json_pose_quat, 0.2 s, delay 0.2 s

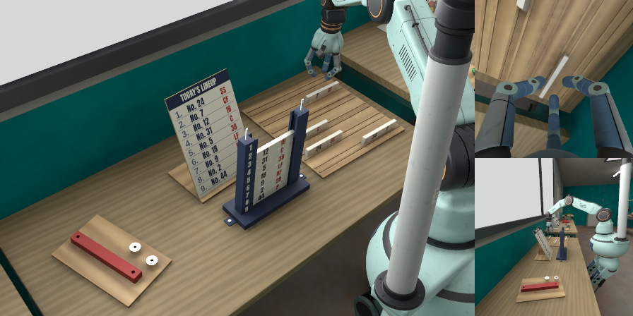R 573 -278 111, -1 1 -100, 100 -1 -1, 32, tips 0 -24 146, 21 12 146, -21 12 147. Base. Camera -317 796 1036, 55 -47 -69, -62 -78 3
{"arm": {"position": [0.573, -0.278, 0.111], "rotation": [0.007, -0.711, -0.703, -0.003], "gripper": 0.032, "thumb": [0.000, -0.024, 0.146], "index": [0.021, 0.012, 0.146], "middle": [-0.021, 0.012, 0.147]}, "base": [0.000, 0.000, 0.000]}

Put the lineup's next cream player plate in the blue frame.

{"arm": {"position": [0.585, -0.302, 0.066], "rotation": [0.003, -0.711, -0.703, -0.003], "gripper": 0.033, "index": [0.020, 0.012, 0.146]}}
